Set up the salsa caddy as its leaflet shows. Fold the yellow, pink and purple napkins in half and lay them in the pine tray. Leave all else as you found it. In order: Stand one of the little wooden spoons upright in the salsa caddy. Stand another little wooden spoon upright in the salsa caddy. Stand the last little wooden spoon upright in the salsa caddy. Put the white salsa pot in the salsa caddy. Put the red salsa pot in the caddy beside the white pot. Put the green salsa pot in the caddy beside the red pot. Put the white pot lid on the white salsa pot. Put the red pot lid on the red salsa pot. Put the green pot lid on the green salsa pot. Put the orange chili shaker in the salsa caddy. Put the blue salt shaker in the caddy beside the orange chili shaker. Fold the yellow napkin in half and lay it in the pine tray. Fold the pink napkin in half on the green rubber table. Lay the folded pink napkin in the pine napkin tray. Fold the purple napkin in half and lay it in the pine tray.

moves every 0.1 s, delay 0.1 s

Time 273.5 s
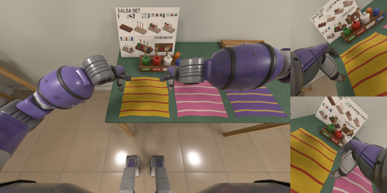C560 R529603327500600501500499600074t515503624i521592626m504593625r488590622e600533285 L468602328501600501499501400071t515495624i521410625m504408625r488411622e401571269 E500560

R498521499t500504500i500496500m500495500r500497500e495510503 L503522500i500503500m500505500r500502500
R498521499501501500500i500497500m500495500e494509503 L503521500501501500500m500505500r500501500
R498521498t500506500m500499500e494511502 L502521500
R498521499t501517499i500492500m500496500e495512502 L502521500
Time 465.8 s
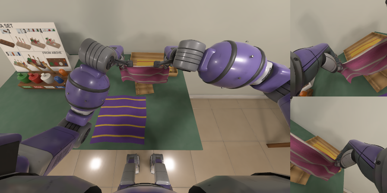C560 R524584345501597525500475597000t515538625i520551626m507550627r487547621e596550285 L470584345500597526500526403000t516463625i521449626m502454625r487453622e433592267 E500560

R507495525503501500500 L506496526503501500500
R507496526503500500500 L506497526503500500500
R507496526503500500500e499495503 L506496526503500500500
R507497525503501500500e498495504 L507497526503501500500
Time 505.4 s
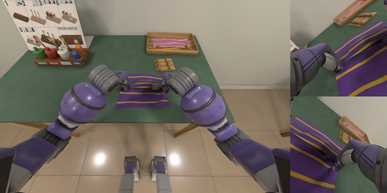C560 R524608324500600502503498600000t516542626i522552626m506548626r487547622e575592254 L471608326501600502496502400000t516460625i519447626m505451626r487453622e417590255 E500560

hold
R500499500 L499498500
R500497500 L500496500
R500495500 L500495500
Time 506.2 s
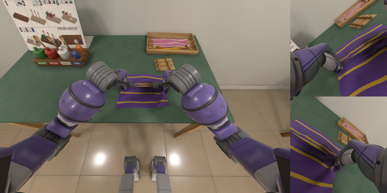C560 R524604324500600502503498600000t517542626i522552626m506548626r487547622e575592256 L471604326501600502496502400000t516460625i519447626m505451626r487453622e417589256 E500560

R500492500 L500492500
R500492500 L500492500
R500492500 L500492500
R500492500 L500492500
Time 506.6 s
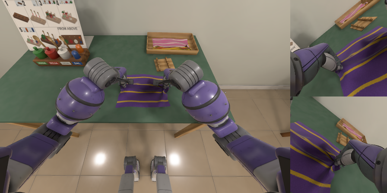C560 R524600324500600502503498600000t517542626i522552626m506548626r487547622e574591258 L470600326501600502496502400000t516460625i519447626m505451626r487453622e418589259 E500560

R500493500 L500493500
R500494500 L500494500
R500496501 L500496500
hold
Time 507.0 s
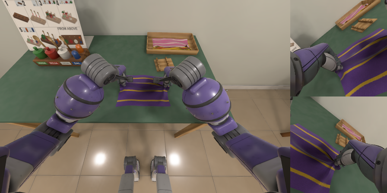C560 R524598324500600502503498600000t517542626i522552626m506548626r487547622e573591260 L470598326500600502496502400000t516460625i519447626m505451626r487453622e418588260 E500560

R500499500
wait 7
R500501500i497480491
Rt501523490i498488495m499495496r500505501
R500501500t499501497i499504499m498511500r500511500
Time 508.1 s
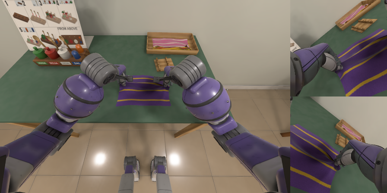C560 R524598324500600502503498600000t517542626i522552626m506548626r487547622e573590260 L470598326500600502496502400000t516460625i519447626m505451626r487453622e418588260 E500560

Rt498482499i499516500m498519499r500520501
Rt498479499i499518499m499518500r500519499
Ri499516499m499515499
Rt500492500i500507500m500507500r500506499
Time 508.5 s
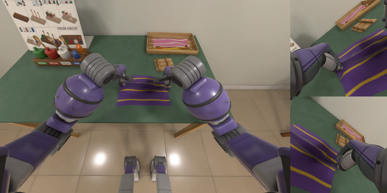C560 R524598324500600502503498600027t515526625i521568626m504567625r487568622e573591260 L470598326500600502496502400000t516460625i519447626m505451626r487453622e418588260 E500560

Rt500498500i500501500
hold
hold
hold
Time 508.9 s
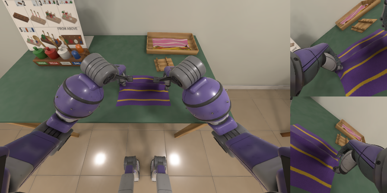C560 R524598324500600502503498600035t515521625i521572625m504572625r487572621e573591259 L470598326500600502496502400000t516460625i519447626m505451626r487453622e418588260 E500560

hold
R500502500
R500504500
R500507500
R500508500
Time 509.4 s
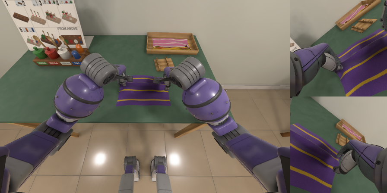C560 R524600324500600502503498600035t515521625i521572625m504572625r487572621e574591259 L470598326500600502496502400000t516460625i519447626m505451626r487453622e418588260 E500560

R500509500
R500509500
R500507500e503499498
R500504500
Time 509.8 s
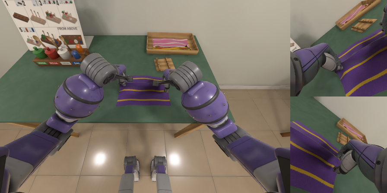C560 R524603324500600502503498600035t515521625i521572625m504572625r487572621e574592257 L470598326500600502496502400000t516460625i519447626m505451626r487453622e418588260 E500560

R500502500
hold
hold
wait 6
R500497500t500497500i500504500m500504500r500504500
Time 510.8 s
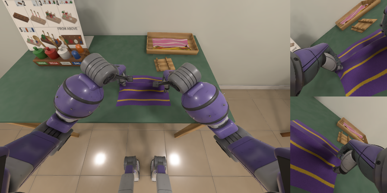C560 R524604324500600502503498600035t515521625i521572625m504572625r487572621e575591257 L470598326500600502496502400000t516460625i519447626m505451626r487453622e418588260 E500560

R500494501
R500492502
R500491503
R500491505498501500500
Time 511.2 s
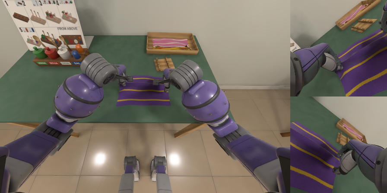C560 R524601325500600502503498600042t514519625i521576626m504576625r487576621e574591259 L470598326500600502496502400000t516460625i519447626m505451626r487453622e418588260 E500560

R500492508496501500500
R500495510494500500500
R500498511494500500500
R500499509495500500500
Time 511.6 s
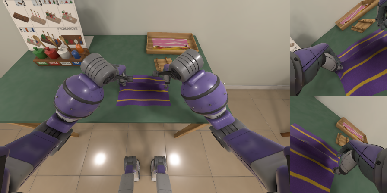C560 R524598328500600494504506600042t514519625i521576626m504576625r487576621e571589265 L470598326500600502496502400000t516460625i519447626m505451626r487453622e418588260 E500560

R500499506496500500500
R500500503
hold
R500500500
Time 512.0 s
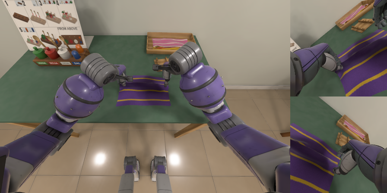C560 R524598330500600491504509599042t514519625i521576626m504576625r487576621e570588267 L470598326500600502496502400000t516460625i519447626m505451626r487453622e418588260 E500560

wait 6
R499502502t501503500i500497500m500497500r500498500
R498503504t501505500i500498500m500499500r500497500
R498505505500501500500t501511498i500495499m500497499
R498506506499502500500t500501500i500499500m500498500
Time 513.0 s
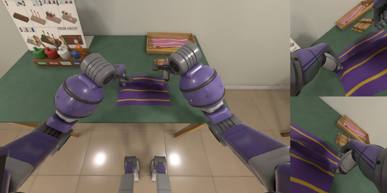C560 R523599331500600491504509600037t515522624i521573625m504574625r487574621e569588267 L470598326500600502496502400000t516460625i519447626m505451626r487453622e418588260 E500560

R497507506t500497500
R497508506500501500500
R498509504
R499510502
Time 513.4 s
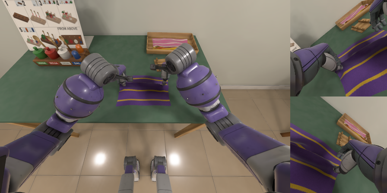C560 R522602333500600490506510599035t515522624i521573625m504572625r487573621e568588268 L470598326500600502496502400000t516460625i519447626m505451626r487453622e418588260 E500560

R500510501
R500510500
R500508500
R500505500
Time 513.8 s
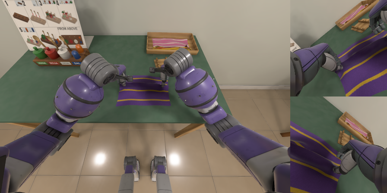C560 R522607334500600490506510599036t515521624i521573625m504572625r487573621e568589266 L470598326500600502496502400000t516460625i519447626m505451626r487453622e418588260 E500560

hold
R500501500
hold
hold
R500500499t500502500i500497500m500497500r500497500
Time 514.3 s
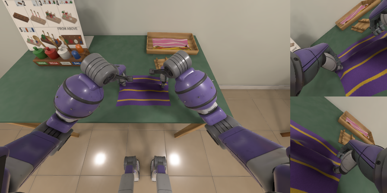C560 R522608334500600490506510599036t515521624i521573625m504572625r487573621e568589265 L470598326500600502496502400000t516460625i519447626m505451626r487453622e418588260 E500560

R500500497t500504500i500495500m500495500r500495500
R500500497t500504500i500495500m500495500
R500500497t500504500i500494500m500495500r500495500
R500500497t500504500i500495500m500495500r500495500
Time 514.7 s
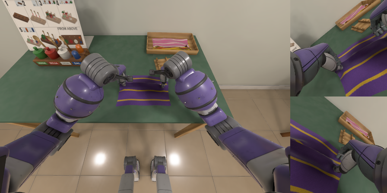C560 R522608333500600490506510599026t515525624i521567626m504567625r487568621e568590264 L470598326500600502496502400000t516460625i519447626m505451626r487453622e418588260 E500560

R500500497i500494500m500495500r500495500
R500500497t500504500i500494500m500495500r500495500
R499501497t500504500i500494500m500495500r500495500
R499501497t500504500i500494500m500495500r500495500
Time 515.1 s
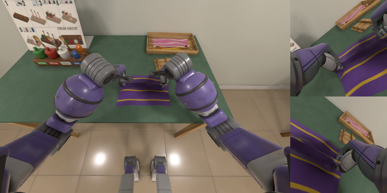C560 R522608331500600490506510599015t516530624i521559626m504560626r487561621e568590264 L470598326500600502496502400000t516460625i519447626m505451626r487453622e418588260 E500560

R500500497t499504500i500494500m500494500r500495500
R500500497t499504500i500494500m500494500r500495500
Rt500504500i500493499m500494499r500495500
R500500498t500505500i500493498m500494499r500495500
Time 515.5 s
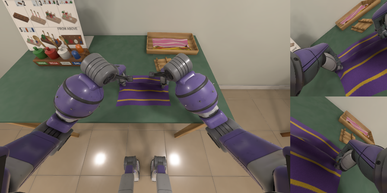C560 R522608330500600490506510599004t515534624i521553626m504554626r487555622e569590263 L470598326500600502496502400000t516460625i519447626m505451626r487453622e418588260 E500560

R500500499t500505500m500495500r500495500
Rt500505500m500495500r501495500
Rt500507499r501495500
Rt501509497m500497498
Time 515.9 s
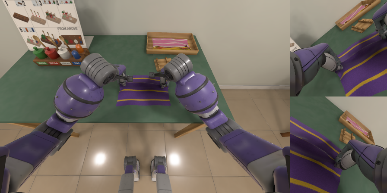C560 R522608330500600490506510599000t515535625i521550625m504550626r488549622e569591263 L470598326500600502496502400000t516460625i519447626m505451626r487453622e418588260 E500560

Rt502520493i499490496m501493496
Rt504529487i498484493m501490494
Rt504532486i498483492m501489494
hold
hold
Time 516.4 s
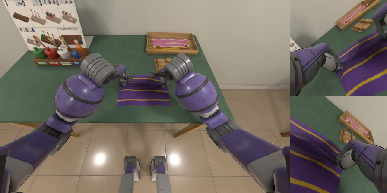C560 R522608330500600490506510599000t514537625i520550625m505550626r488547622e569591263 L470598326500600502496502400000t516460625i519447626m505451626r487453622e418588260 E500560

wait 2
R500499499
R500497498501500500500
R500495498502500500500
R500493497503499500500
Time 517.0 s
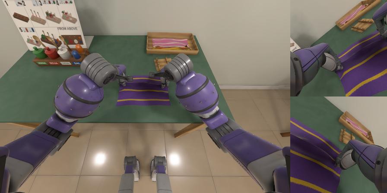C560 R522607329500600491506509599000t514537625i519550625m505551627r488547622e569591263 L470598326500600502496502400000t516460625i519447626m505451626r487453622e418588260 E500560

R500492497503499500500
R500493496503499500500
R501493496
R501493496502500500500
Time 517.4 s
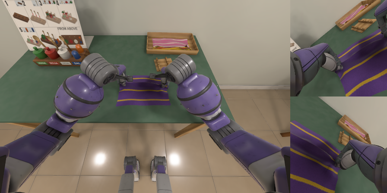C560 R522603328500600496505504600000t514537625i519550625m505551627r488547622e570591262 L470598326501600502496502400000t516460625i519447626m505451626r487453622e418588260 E500560

R500493496503500500500
R500494495502499500500
R500494494502499500500
R500494494502499500500
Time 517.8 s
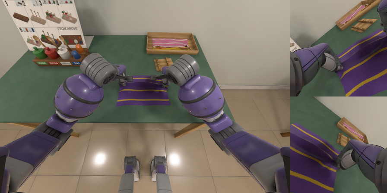C560 R522600326499600499504501600000t514537625i519550625m505551627r488547622e571591261 L470598326501600502496502400000t516460625i519447626m505451626r487453622e418588260 E500560

R500496496e505498500
R500497497501500500500
hold
hold
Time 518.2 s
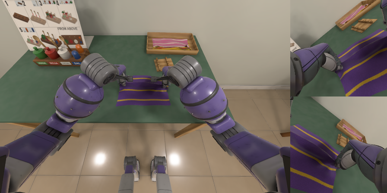C560 R522599325499600501504499600000t514537625i519550625m505551627r488547622e572590260 L470598326501600502496502400000t516460625i519447626m505451626r487453622e418588260 E500560

hold
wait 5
R500498500501500500500 L500498500
R500495500 L500496500501500500500
R500493500502500500500 L500493500
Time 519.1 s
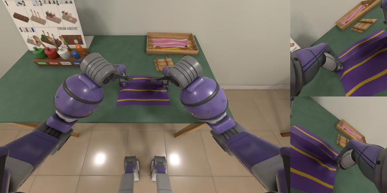C560 R522598325499600502504498600000t514537625i519550625m505551627r488547622e572590261 L471597326501600502496502400000t516460625i519447626m505451626r487453622e418588260 E500560

R500491501502499499500 L500492501502499500500
R501490501502499499500 L500491501503499500500
R500489501503500500500 L501491501
R500489501503500500500 L500490501502500500500
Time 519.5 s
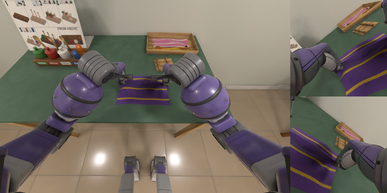C560 R522594325500600506503494600000t514537625i519550625m505551627r488547622e572589262 L471593326500600505497505400000t516460625i519447626m505451626r487453622e419587262 E500560

R500489501503500500500 L500489501503500500500
R500489501502499500500 L500490501503500501500
R500488502502499500500 L500489502502499500500
R500489502503500500500 L500489502502499500500
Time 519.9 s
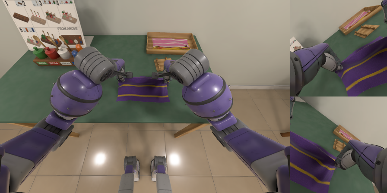C560 R522589326500600509502491600000t514537625i519550625m505551627r488547622e572588264 L471589327500600509498509400000t516460625i519447626m505451626r487453622e419586264 E500560

R500489502503500499500 L500489502503500500500e498496506
R500489501503500499500 L501490501503500500500e498496505
R500488502503500500500 L500489502503500500500
R500488502503500500500 L500488502504500500500
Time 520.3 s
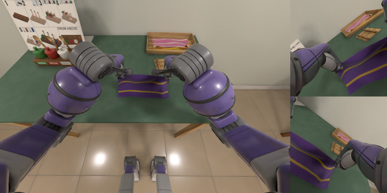C560 R522584327501599514502486599000t514537625i519550625m505551627r488547622e572588266 L471584328500599513498513401000t516460625i519447626m505451626r487453622e419585265 E500560

R500489502504499500500 L500489502504500500500
R500488503504499500500 L500488503504500500500
R500487503504500500500 L501488503503500500500
R500488503504500500500 L501489503503500500500
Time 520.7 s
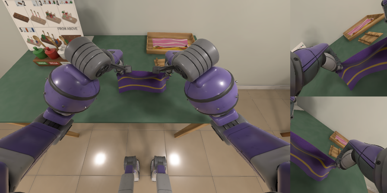C560 R522579328501598519502481598000t514537625i519550625m505551627r488547622e572586268 L471579329500598519498519402000t516460625i519447626m505451626r487453622e419584267 E500560

R500488504504500500500 L500488503504500500500
R501488504503500500500 L500488503504500500500
R501488504503500500500 L500488504504500500500
R500488504504500500500 L500488504504500500500
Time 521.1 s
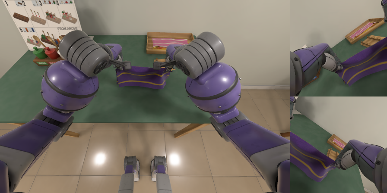C560 R522574330500597524502476597000t514537625i519550625m505551627r488547622e571585270 L471574331500597524498524403000t516460625i519447626m505451626r487453622e419583269 E500560

R500487504504500500500 L501487504504500499500
R500487505504500500500 L501487504504499499500
R501488505504500500500 L500488504503499500500
R501489505503500500500 L500489505503500500500
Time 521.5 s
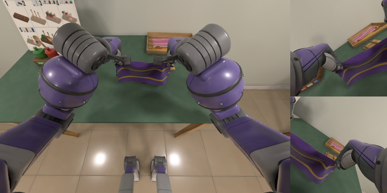C560 R522568332501595530502470595000t514537625i519550625m505550627r488547622e571583273 L471568333500595530499530405000t516460625i519447626m505451626r487453622e420581272 E500560

R500489504503500500500 L500489505503500500500
R500492503503499500500 L500491503503500500500
R500494503 L500493502
R500497502501500500500 L500497501501500500500
